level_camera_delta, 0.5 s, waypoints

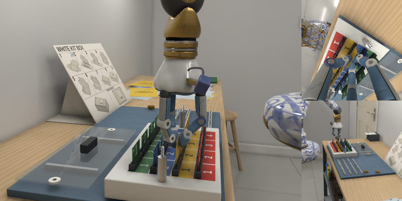R 52 184 511, 0 100 -1, -98 0 22, 0, tips 0 -8 146, 6 4 146, -6 4 146. Base. Camera 298, 0 21 98, 100 -2 0

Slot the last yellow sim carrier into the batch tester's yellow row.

R500505501500500500501t500510494i489491493m513492492 B500500500
